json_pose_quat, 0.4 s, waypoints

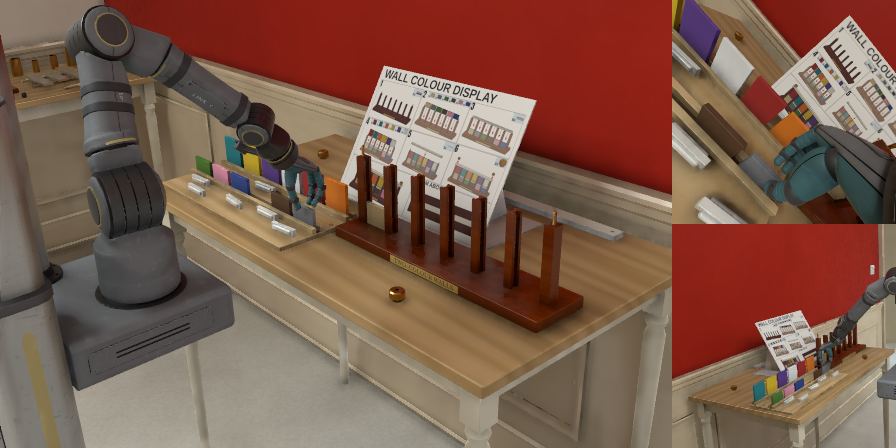R 458 79 844, 0 0 -100, 100 0 0, 20, tips 13 23 105, 18 55 106, 3 55 106. Base. Camera -407 -1139 1461, 56 72 -41, 78 -63 -5
{"arm": {"position": [0.458, 0.079, 0.844], "rotation": [0.001, -0.707, -0.707, 0.001], "gripper": 0.020, "thumb": [0.013, 0.023, 0.105], "index": [0.018, 0.055, 0.106], "middle": [0.003, 0.055, 0.106]}, "base": [0.000, 0.000, 0.000]}

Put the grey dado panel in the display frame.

{"arm": {"position": [0.458, 0.081, 0.826], "rotation": [0.000, -0.706, -0.708, 0.002], "gripper": 0.017, "thumb": [0.013, 0.025, 0.104], "index": [0.018, 0.054, 0.105], "middle": [0.003, 0.054, 0.105]}}
